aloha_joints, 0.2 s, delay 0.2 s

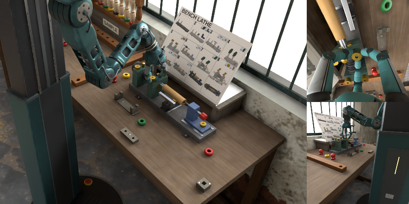R joints -88 15 102 -34 -94 -129, 157 404 142, 0 0 -100, -89 -46 0, 26, tips 0 -23 153, 16 9 153, -20 12 152. Torso joints 789. Base. Camera 812 -753 1093, -37 68 -64, 84 53 7
[-1.535, 0.265, 1.785, -0.597, -1.641, -2.255, 0.18, 0.000, -0.023, 0.153, 0.016, 0.009, 0.153, -0.020, 0.012, 0.152, 0.789, 0.000, 0.000, 0.000]

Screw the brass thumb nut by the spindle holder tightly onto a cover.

[-1.535, 0.265, 1.783, -0.597, -1.641, -2.255, 0.03, 0.000, -0.003, 0.143, -0.009, -0.005, 0.137, 0.003, -0.002, 0.138, 0.789, 0.000, 0.000, 0.000]
